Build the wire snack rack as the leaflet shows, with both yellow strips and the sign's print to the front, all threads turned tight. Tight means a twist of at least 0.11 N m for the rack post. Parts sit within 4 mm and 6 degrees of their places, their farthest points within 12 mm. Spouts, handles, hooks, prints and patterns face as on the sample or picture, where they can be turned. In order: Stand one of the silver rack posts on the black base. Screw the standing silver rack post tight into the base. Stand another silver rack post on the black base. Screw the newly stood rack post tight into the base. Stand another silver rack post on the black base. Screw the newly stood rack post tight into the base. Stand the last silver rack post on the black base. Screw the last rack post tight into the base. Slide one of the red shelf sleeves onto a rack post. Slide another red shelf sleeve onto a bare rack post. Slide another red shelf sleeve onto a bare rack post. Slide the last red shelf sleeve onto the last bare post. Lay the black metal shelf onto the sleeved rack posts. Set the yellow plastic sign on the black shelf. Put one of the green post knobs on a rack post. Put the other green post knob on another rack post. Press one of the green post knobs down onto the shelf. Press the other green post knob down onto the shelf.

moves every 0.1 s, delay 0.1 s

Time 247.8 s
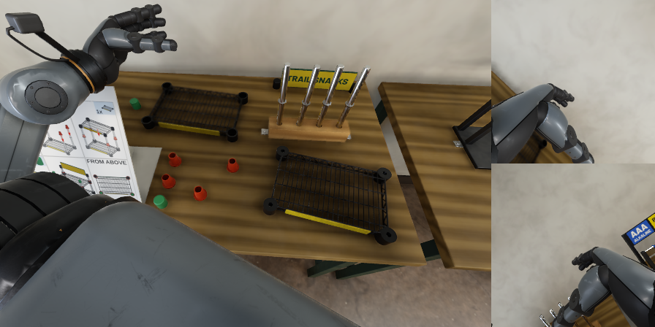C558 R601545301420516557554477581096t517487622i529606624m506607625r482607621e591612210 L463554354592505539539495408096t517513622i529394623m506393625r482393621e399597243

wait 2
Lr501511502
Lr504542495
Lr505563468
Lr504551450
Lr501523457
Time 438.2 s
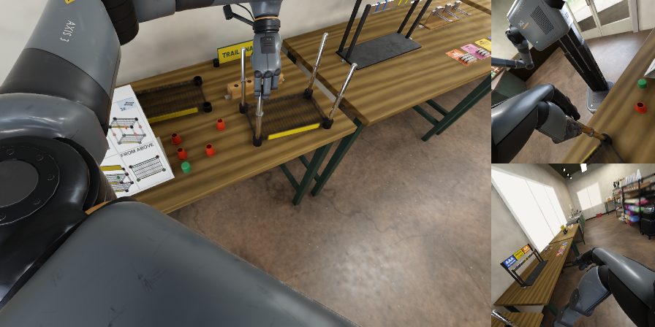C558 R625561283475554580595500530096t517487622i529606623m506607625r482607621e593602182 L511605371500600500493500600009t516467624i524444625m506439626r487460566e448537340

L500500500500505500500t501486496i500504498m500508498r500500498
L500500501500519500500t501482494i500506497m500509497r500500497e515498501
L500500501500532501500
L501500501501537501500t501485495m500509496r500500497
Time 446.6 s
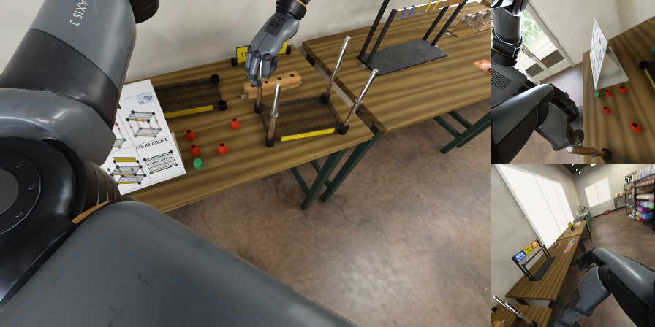C558 R625561284475554580595500530096t517487622i529606623m506607625r482607621e592602180 L512593371500600500570500572032t517477623i526429625m506428624r487460566e462528340

R498499501 L498500500 B500500571
B500500574
B500500573
B500500569
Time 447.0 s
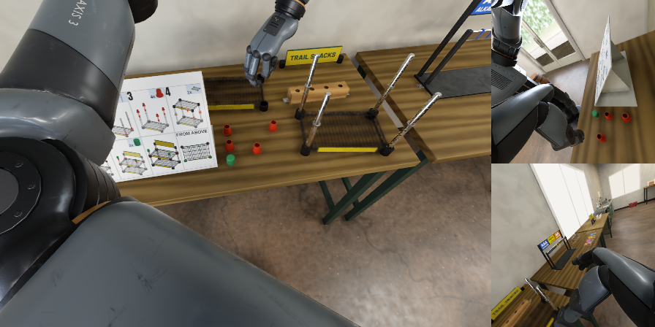C558 R625560284475554580595500530096t517487622i529606623m506607625r482607621e592602179 L511593371500600500570500572032t517477623i526429625m506428624r487460566e462528340

B500500562
B500500551
R501500499 L501500499 B500500538
R502500498 B500500524
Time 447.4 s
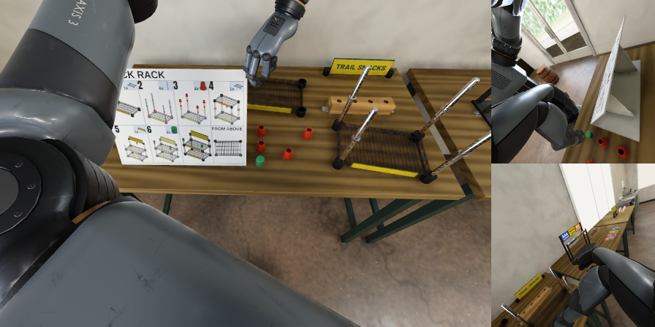C558 R625560284475554580595500530096t517487622i529606623m506607625r482607621e594602180 L512593371500600500570500572032t517477623i526429625m506428624r487460566e461528339

R502500497 L503499499
hold
hold
hold
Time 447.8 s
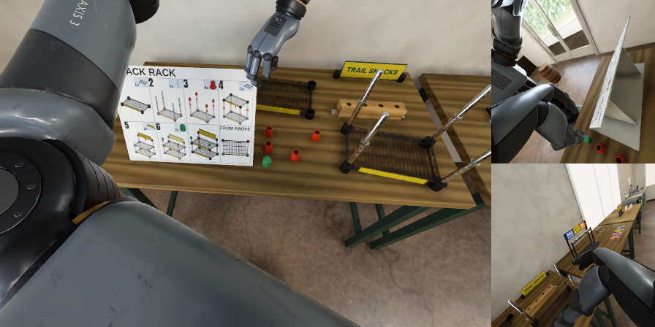C558 R625560284475554580595500530096t517487622i529606623m506607625r482607621e593602182 L512593371500600500570500572032t517477623i526429625m506428624r487460566e459528339

hold
hold
L504505500502506502500t500503500i500497500m500497500
L510512500504513504500t500507500i501493500m500493500
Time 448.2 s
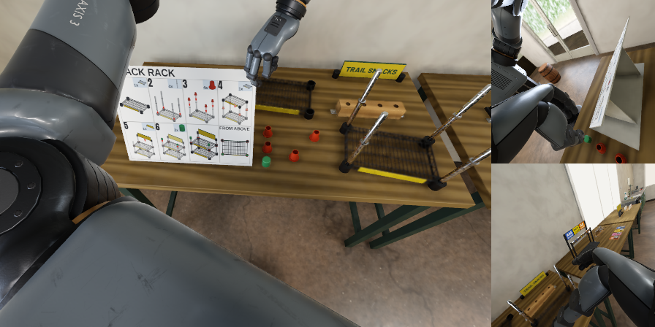C558 R625560284475554580595500530096t517487622i529606623m506607625r482607621e594602181 L512593371500600501570500571033t517477623i526429625m506428624r487460566e460528339

L517520499507520506500m500494500e521500498
L521525499511526507500e525495496
L522528499513530507500e523498496
L522530499514532507500
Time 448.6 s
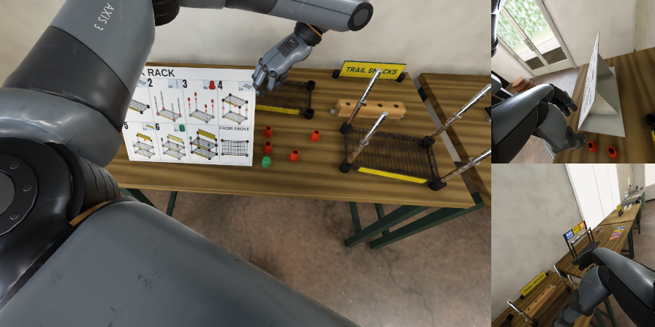C558 R625560284475554580595500530096t517487622i529606623m506607625r482607621e593602182 L519602371494599514590499544046t517484623i526422625m506422624r487460566e468529338

L522531499515533505500
L521531499516533502500
L521531500516532500500
L521532500516533499500
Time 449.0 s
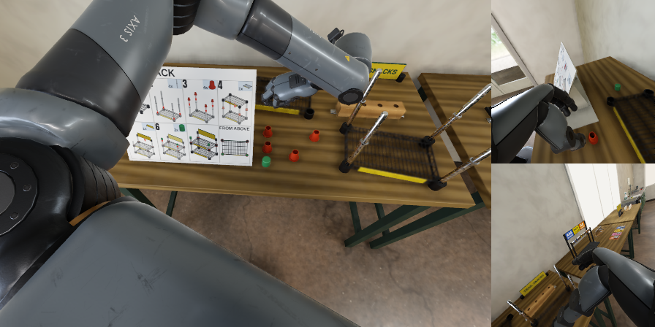C558 R625560284475554580595500530096t517487622i529606623m506607625r482607621e594602182 L530617372504592539600500491046t517484623i526422625m506422624r487460566e475532337

L520532500516533497500e503505500
L519532500515533495500e500506501
L519532501514533493500e496512503
L518532502513533492500e491522505
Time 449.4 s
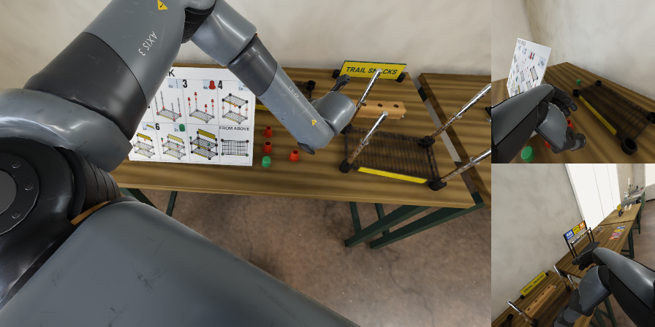C558 R625560284475554580595500530096t517487622i529606623m506607625r482607621e594602182 L538629372528582549587501450046t517484623i526422625m506422624r487460566e476535338

L518533502512533490500e486525506
L517533503510533489500
L516530503508531489500
L513527503506527490500
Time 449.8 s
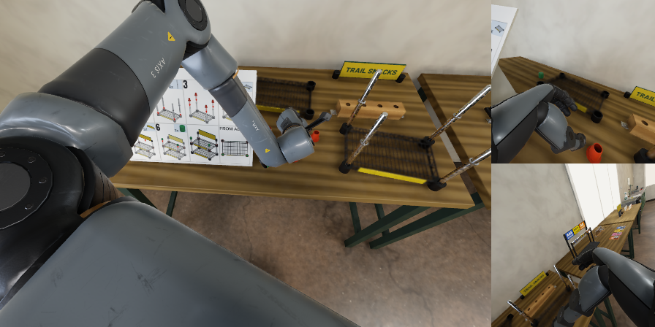C558 R625561284475554580595500530096t517487622i529606623m506607625r482607621e593602181 L548643372562568539553500415046t517484623i526422625m506422624r487460566e473545339

L508520502504520492500e485524502
L504513502502513495500e484520501
L501506503501506497500e486515501
L500501503500502498500e490509500
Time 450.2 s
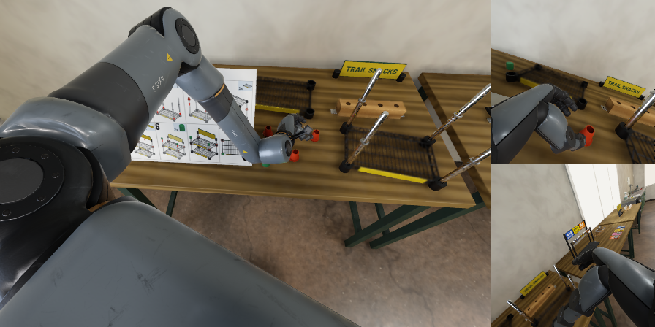C558 R625561284475554580595500530096t517487622i529606623m506607625r482607621e594602181 L552650372577560524530500405046t517484623i526422625m506422624r487460566e467554340

hold
hold
hold
hold
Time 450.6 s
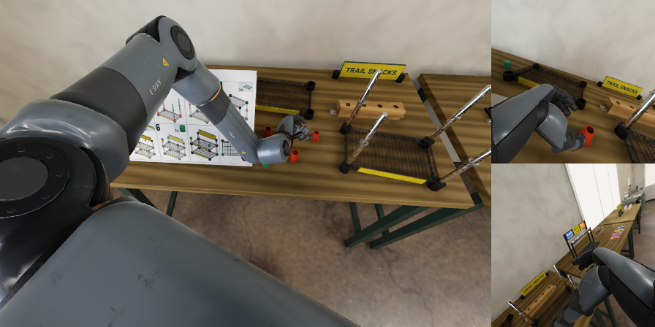C558 R625561284475554580595500530096t517487622i529606623m506607625r482607621e593602181 L552651372577559523529500404046t517484623i526422625m506422624r487460566e465557340

L506506498
L513513496
L518517498
L520515504
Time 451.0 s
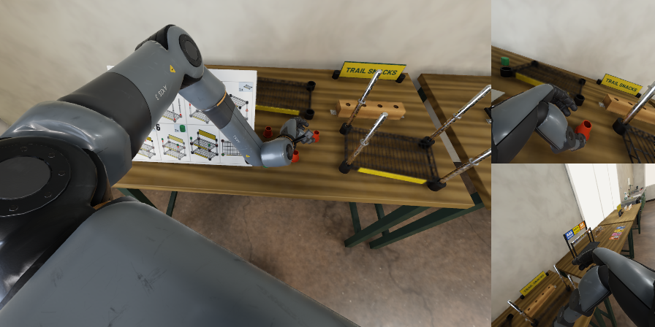C558 R625561284475554580595500530096t517487622i529606623m506607625r482607621e593602181 L556654371578559523529500404046t517484623i526422625m506422624r487460566e468560339

L517513505
L512509504
L505505502
hold
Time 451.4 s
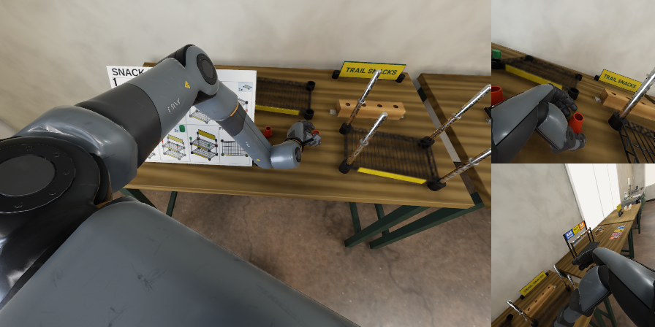C558 R625561284475554580595500530096t517487622i529606623m506607625r482607621e593602181 L563660373578559523529500404046t517484623i526422625m506422624r487460566e474567336

hold
Lt500496500i500503500m500502500
Lt500494500i500505500m500505500
hold
Lt500496500i500505500m500505500
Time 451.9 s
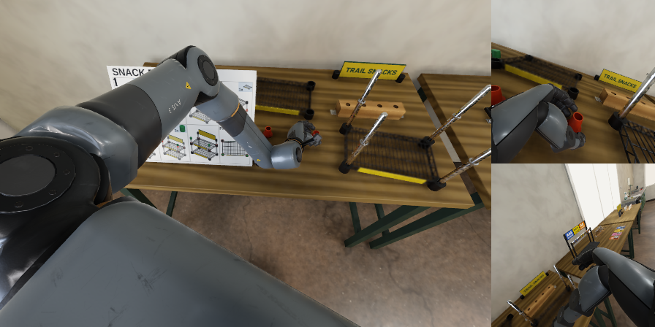C558 R625561284475554580595500530096t517487622i529606623m506607625r482607621e593602181 L563660373578559523529500404038t517480623i526425625m506425624r487460566e474567336

Lt500497500i500505500m500505500
Lt500497500i500505500m500505500
Lt500497500i500505500m500505500
Lt500496500i500505500m500505500
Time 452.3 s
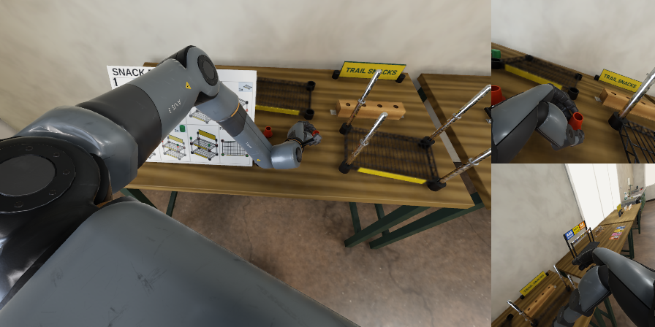C558 R625561284475554580595500530096t517487622i529606623m506607625r482607621e593602181 L563660373578559523529500404030t517477623i526431625m506430624r487460566e474567336

Lt500496500i500505500m500505500
Lt500496500i500505500m500505500
Lt500501500i500505500m500499500
Lt500497499i500501499m500501499
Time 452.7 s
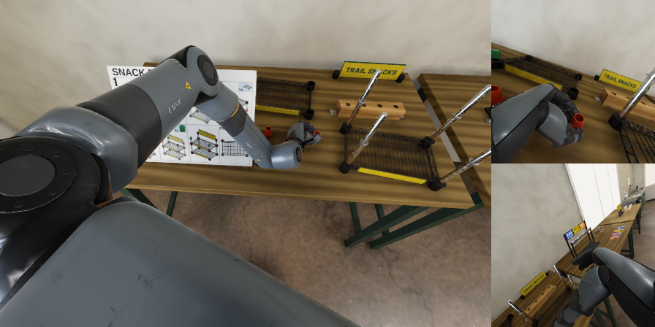C558 R625561284475554580595500530096t517487622i529606623m506607625r482607621e593602181 L563659373578559523529500404022t517474624i525436625m506436625r487460566e474567336

Lt501491498i500502499m500503499r500500498
Lt501486496i500504498m500506498r500500497
Lt501487497i500506498
Lm500507497r500500497
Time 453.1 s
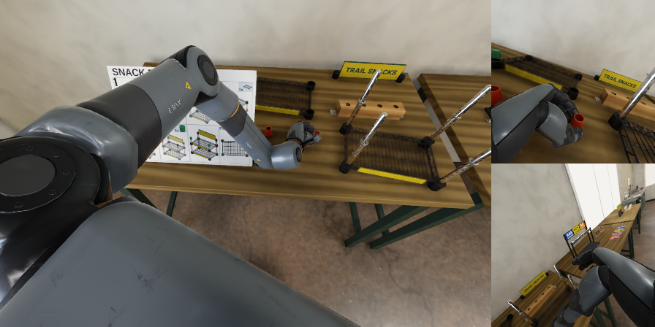C558 R625561284475554580595500530096t517487622i529606623m506607625r482607621e593602181 L563659373578559523529500404020t517472623i525436625m506435625r487460565e474567336

Li499507498r500500497
hold
Lr500500497
hold
hold
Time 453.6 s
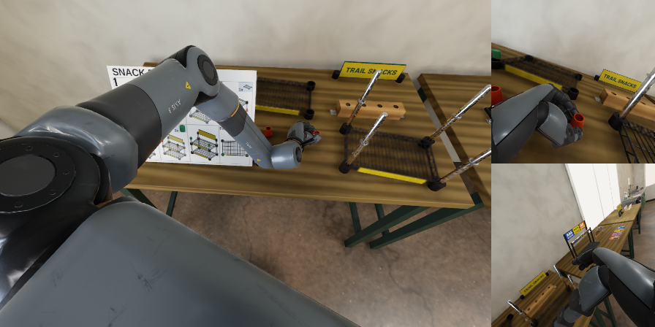C558 R625561284475554580595500530096t517487622i529606623m506607625r482607621e593602181 L563659373578559523529500404020t517472623i525437624m506436624r487460559e474567336

Lr500499498
L501501500
hold
Lr500499499
hold
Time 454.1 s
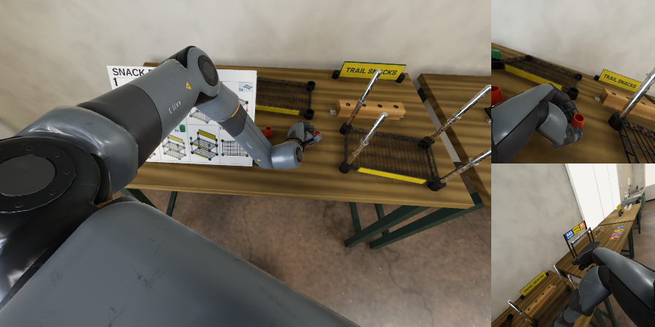C558 R625561284475554580595500530096t517487622i529606623m506607625r482607621e593602182 L563660373577559524529500404020t517472623i525437624m506436624r487458557e474567336

hold
Lt500494499i500503499m500503499
Lt500499500i500501500m500501500
Lt500501500i500499500m500499500
Lt500501500i500498500m500498500
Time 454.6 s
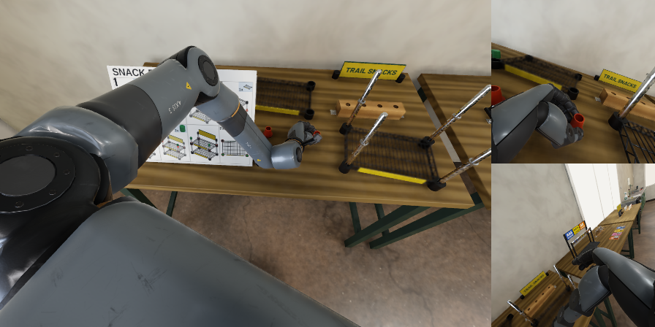C558 R625561284475554580595500530096t517487622i529606623m506607625r482607621e593602182 L563660373577559523529500404021t517474624i525436624m506435624r487458557e474567336

Lt500502500i500497500m500497500
Lt500502500i500497500m500497500
Lt500505500i501493500m500493500r500501504
Lr500502506
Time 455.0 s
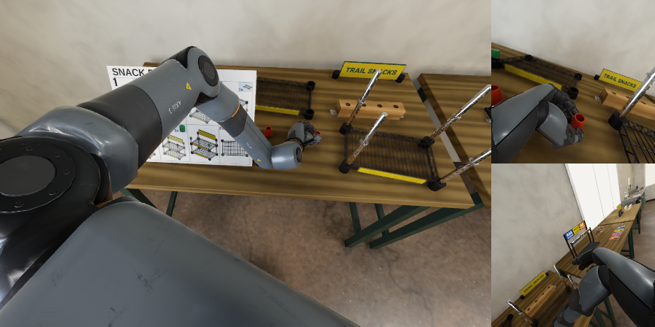C558 R625561284475554580595500530096t517487622i529606623m506607625r482607621e593602181 L563660373577559523529500404029t517476624i525432624m506431624r487458558e474567336

Lr500502506
Lr500501505
L501500501r500500504
L502500501
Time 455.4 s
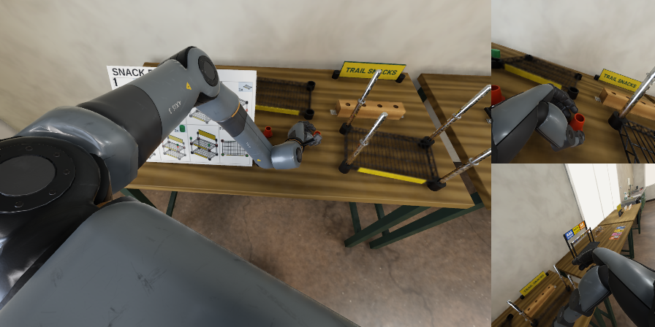C558 R625561284475554580595500530096t517487622i529606623m506607625r482607621e593602181 L563660373578559523529500404036t517479623i526428624m506427624r487460565e474567336

L503500501t500495500i500504500m500504500
Lr500500501
Lt500495500i500504500m500504500
Lt500496500i500504500m500504500
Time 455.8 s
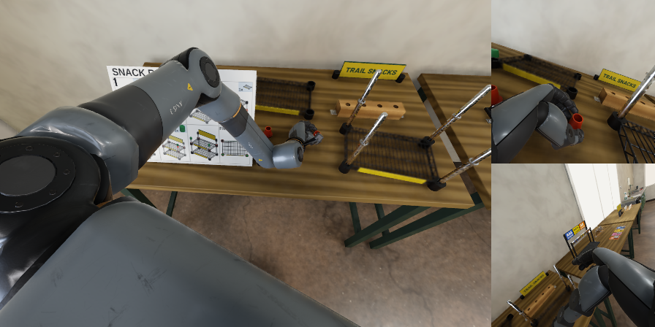C558 R625561284475554580595500530096t517487622i529606623m506607625r482607621e593602181 L564660373578559523529500404028t517475624i526431624m506430624r487460567e475567336

Lt500496500i500504500m500504500
Lt500496500i500504500m500505500
Lt500502500i500504500m500499500
Li500502500
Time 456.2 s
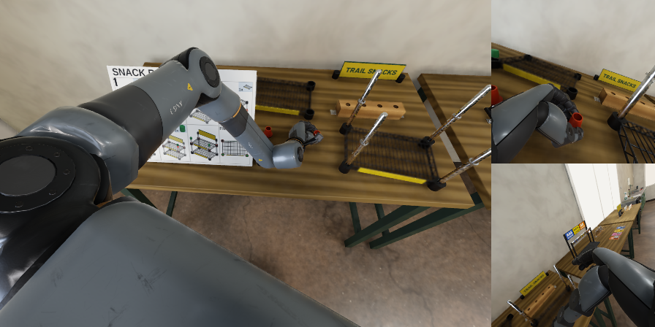C558 R625561284475554580595500530096t517487622i529606623m506607625r482607621e593602181 L564660373578559523529500404023t517474624i525435625m506433625r487460567e475567336

Lt500494499m500503499r500500499
Lt501488498i500503499m500506499r500500497
Lt501487497i500504498m500507498
Li500505498r500500497
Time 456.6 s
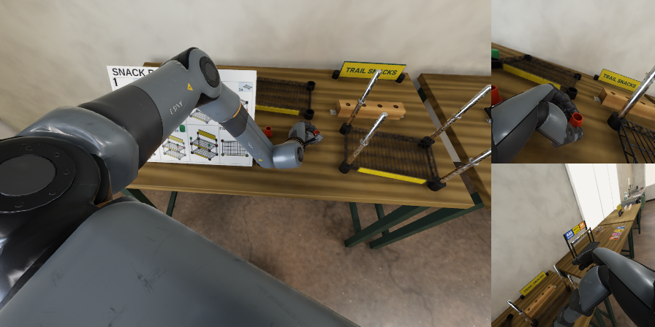C558 R625561284475554580595500530096t517487622i529606623m506607625r482607621e593602181 L564660373578559523529500404021t517472624i525436625m506433625r487460565e475567336

Li500506498r500500497
Lt500492498i500505499r500500497
Lr500500497
Lt500491498r500500497
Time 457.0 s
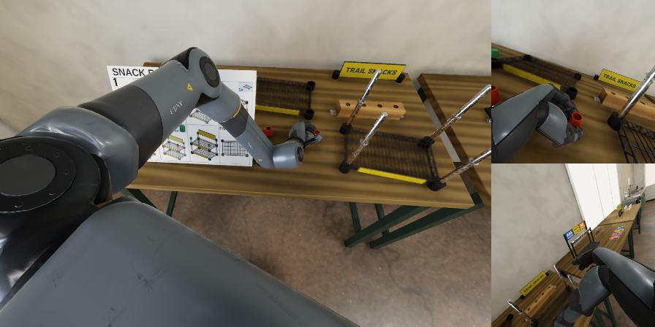C558 R625561284475554580595500530096t517487622i529606623m506607625r482607621e593602181 L564660373578559523529500404021t517472623i525436624m506433625r487460561e475567336

hold
L500495499r500499498
L500485499
L501472498500503500500
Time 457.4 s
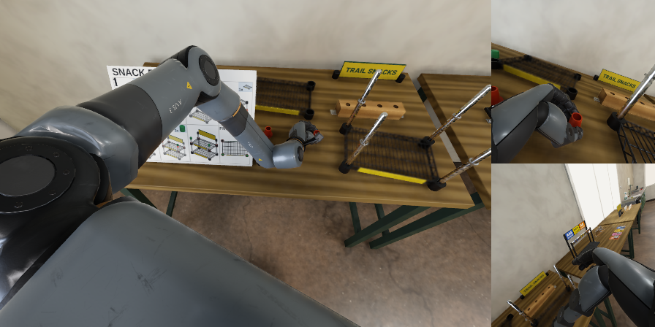C558 R625561284475554580595500530096t517487622i529606623m506607625r482607621e593602181 L564658373577559523529500404021t517472623i525436624m506434625r487459558e475566336

L503461495500507500500r500499499
L505453490500511500500
L507451486500516500500t501490498i500505499r500499499
L508451484500520500500t501488497i500506498m500507497r500499499
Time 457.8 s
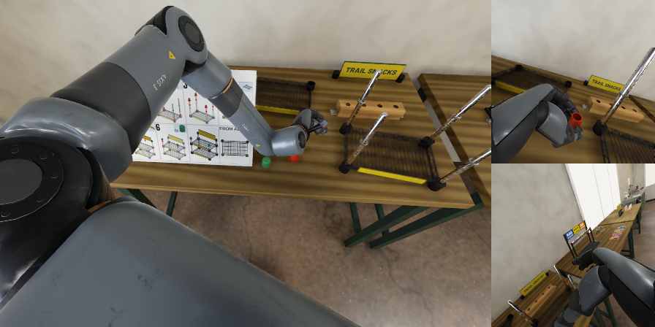C558 R625561284475554580595500530096t517487622i529606623m506607625r482607621e593602181 L566638369580559511514500401021t517472623i525436624m506434625r487458557e468549340

L508452484500521500500t501487497i499507498m500508497
L509452484500521500500
L509452483500520500500
L509451483500520501500
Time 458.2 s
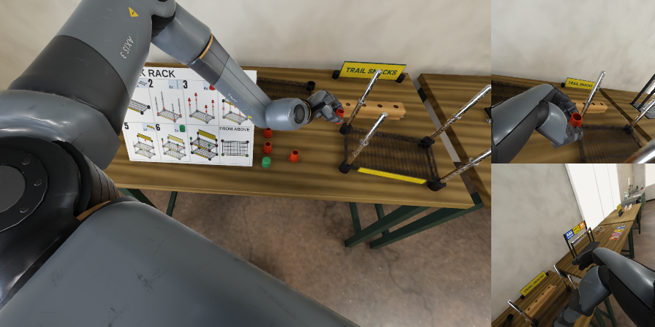C558 R625561284475554580595500530096t517487622i529606623m506607625r482607621e593602181 L569617361580558487484500401020t517472624i525436624m506434625r486457556e458534340

L509452484500521501500
L509454485500521500500
L507457486500519500500
L505464490500515501500
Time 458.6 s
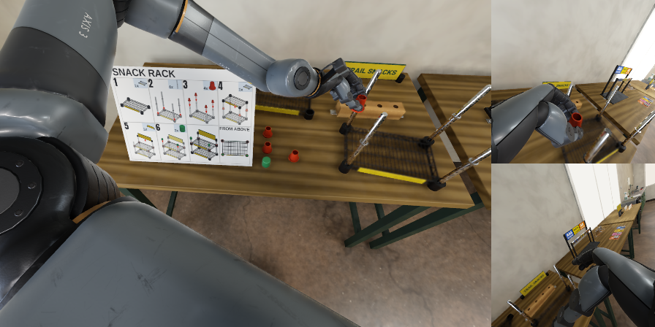C558 R625561284475554580595500530096t517487622i529606623m506607625r482607621e593602182 L573597353573558464455500410020t517472624i525436624m506434625r486457556e448531339

L503474494500511501500
L503485496500507500500
L502494498t501488497i500505499m500507498
L501498499t501491498i500504499m500506498
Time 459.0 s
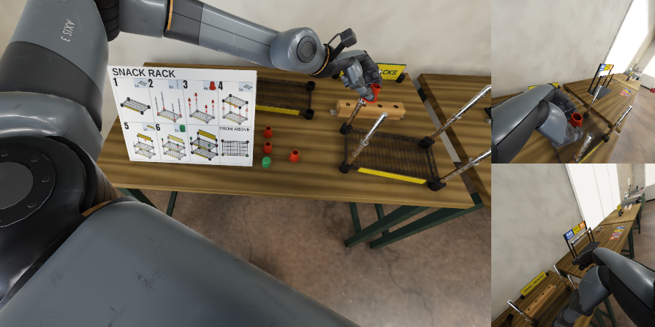C558 R625561284475554580595500530096t517487622i529606623m506607625r482607621e593602181 L574589351568559456446500416020t517472624i525436624m506434625r486457556e444535339

hold
hold
hold
L506502494501500500500
L514504487503500499500
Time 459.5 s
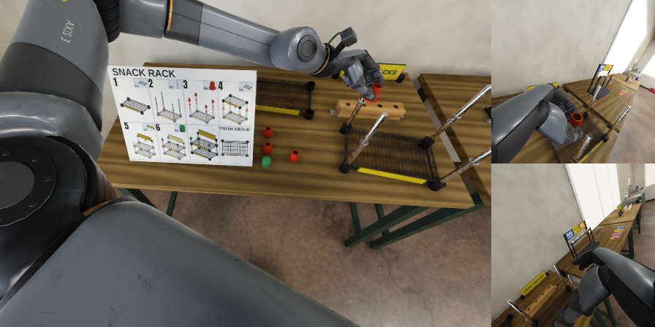C558 R625561284475554580595500530096t517487622i529606623m506607625r482607621e593602181 L575590350568559456446501416021t517472624i525436624m506434625r486457556e445535339

L519504482504500498500
L519505481504500499500
L514508486503500499500
L507511491502500499500
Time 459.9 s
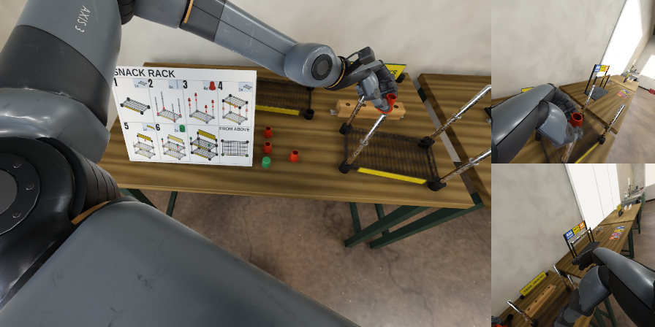C558 R625561284475554580595500530096t517487622i529606623m506607625r482607621e593602182 L582592343569560459446506416021t517472624i525436624m506434625r486457556e453529339

L502512497501500500500
L500511500
hold
L500502499
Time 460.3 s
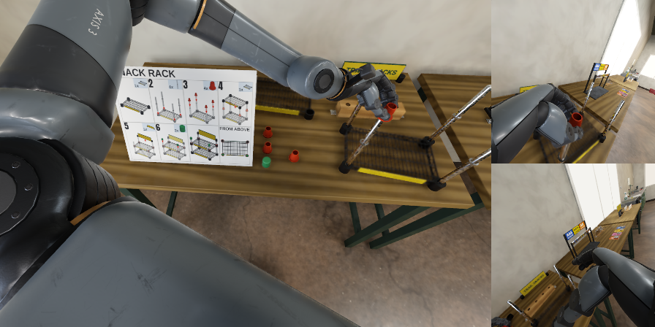C558 R625561284475554580595500530096t517487622i529606623m506607625r482607621e593602181 L583597342569560460446507416021t517472624i525436624m506434625r486457556e458529339

hold
hold
L500506500
L500514501
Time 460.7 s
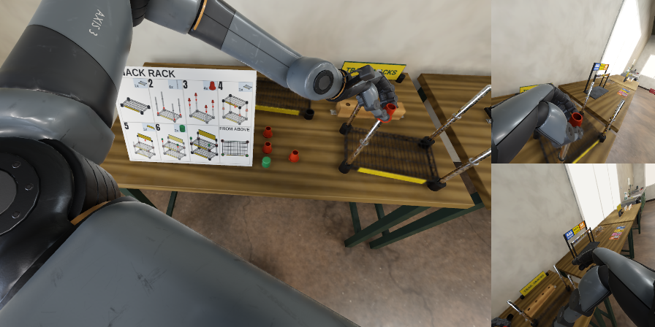C558 R625561284475554580595500530096t517487622i529606623m506607625r482607621e593602181 L583598342569560460446507416021t517472624i525436624m506434625r486457556e458530339

L500525501
L500534501
L499540501
L499541500
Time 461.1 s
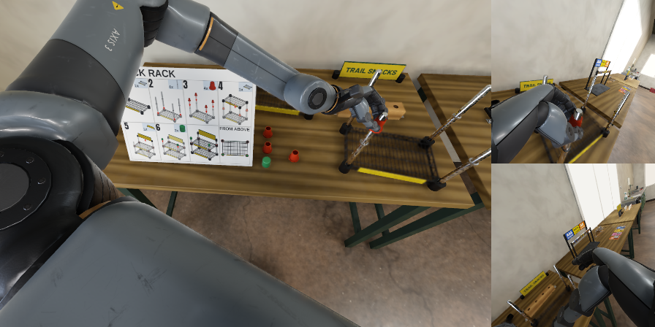C558 R625561284475554580595500530096t517487622i529606623m506607625r482607621e593602181 L583609342569560460445507416021t517472624i525436624m506434625r486457556e459538341

L499534501
L500525500
L500512500
hold
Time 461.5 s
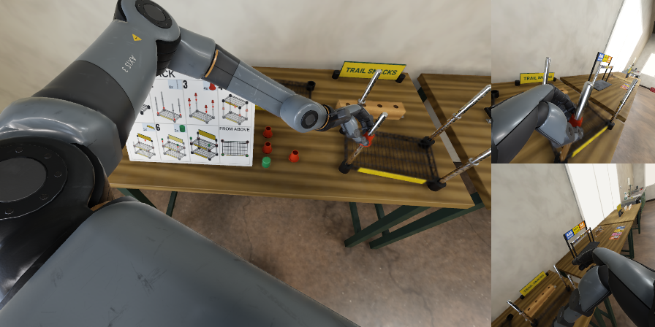C558 R625561284475554580595500530096t517487622i529606623m506607625r482607621e593602181 L583621342570560460446507416021t517472624i525436624m506434625r486457556e460551341

Lt500490498i500505499m500506498
L500502501500500501500t500488497i500506498m500507497
Lt500487497m500508497
Lt500490498i500505499m500506498
Lt500497499i500501500m500502499
Lt500501500i500499500m500499500
Lt500501500i500499500m500498500
Lt500502500i500498500m500497500
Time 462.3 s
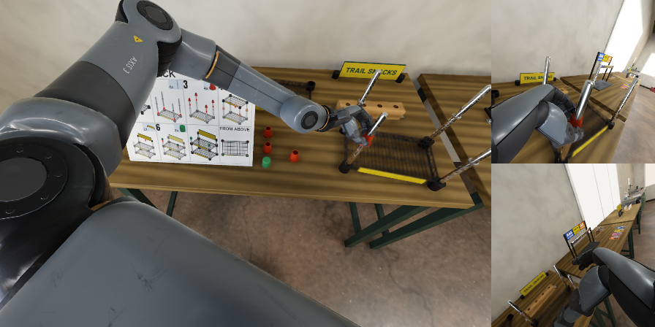C558 R625561284475554580595500530096t517487622i529606623m506607625r482607621e593602182 L583622342569560460446507416022t518473624i525435625m506434625r486457556e460551341

Lt500502500i500497500m500497500
Lt500505500i501495500m500495500r500501502
Lr500501505
Lt499502500i500497500m500498500r500502506
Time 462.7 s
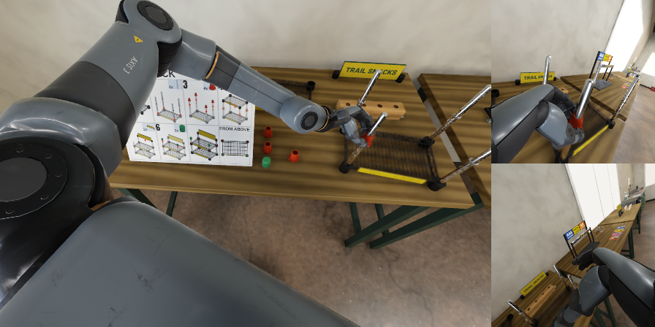C558 R625561284475554580595500530096t517487622i529606623m506607625r482607621e593602181 L583622342569560460446507416029t518476624i525432625m506430625r486457557e460551341

Lr500502506
L498498500m500501500r500501505
L491495504
L482490509t500502500i500497500m500498500r500500502
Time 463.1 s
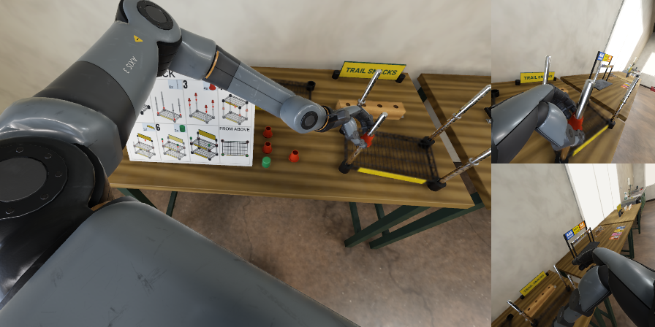C558 R625561284475554580595500530096t517487622i529606623m506607625r482607621e593602181 L582622342569560460446507416033t517478624i526429625m506428625r487460565e458551341

L472486513t500507500i501493500m500494500
L465486515m500494500r500500501
L470492510500498500500
L478498505500494500500
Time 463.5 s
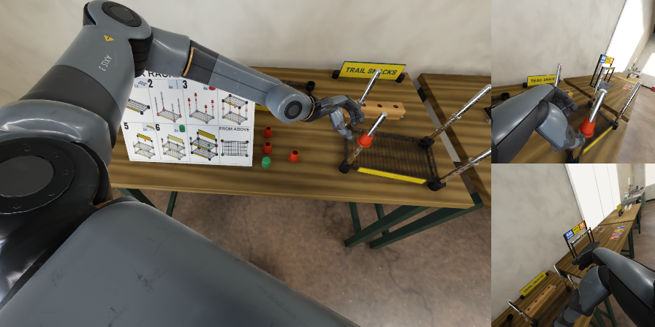C558 R625561284475554580595500530096t517487622i529606623m506607625r482607621e593602181 L572617347569560460446507416043t517483624i526423625m506423625r487460566e445553340

L486500502499492499500e507463501
L486504502499491500500
L485505501500492500500
L484507500499488499500
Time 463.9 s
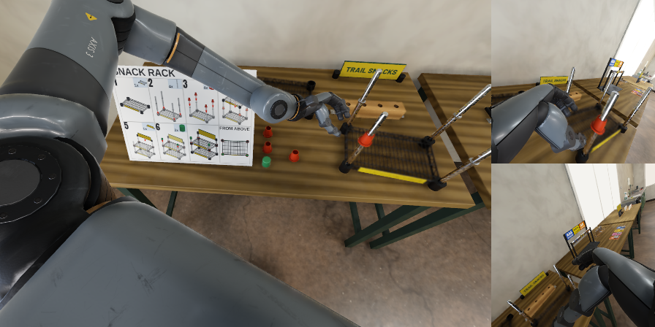C558 R625561284475554580595500530096t517487622i529606623m506607625r482607621e593602182 L564617350573560467455506411046t517485624i526422625m506422625r487460567e444541340

L482515496498478497500
L481524492498469498500
L480531490498465499500
L479532490499463499500
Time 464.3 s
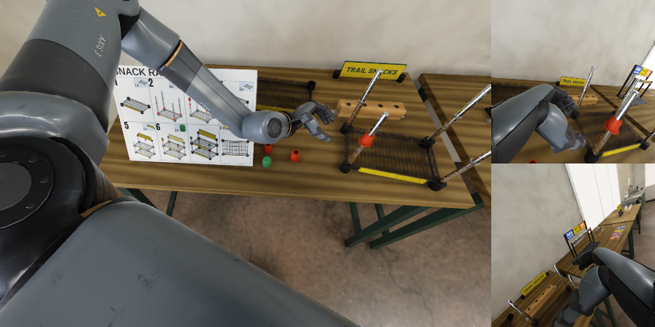C558 R625560284475554580595500530096t517487622i529606623m506607625r482607621e594602182 L555624349581558495491504401047t517485624i526422625m506422625r487460567e451542341

L479532490499462498500
L479532489499462497500
L480532488499462496500
L481531489499462497500
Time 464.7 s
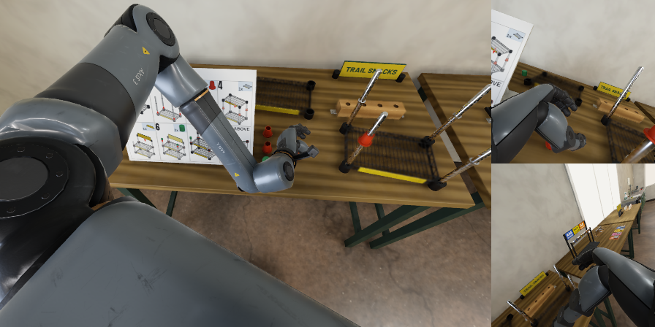C558 R625561284475554580595500530096t517487622i529606623m506607625r482607621e594602182 L546636347575557533538503408047t517485624i526422625m506422625r487460567e459556340

L483529490500465497500
L486525491500470497500
L491517494500478498500
L494511497500486498500
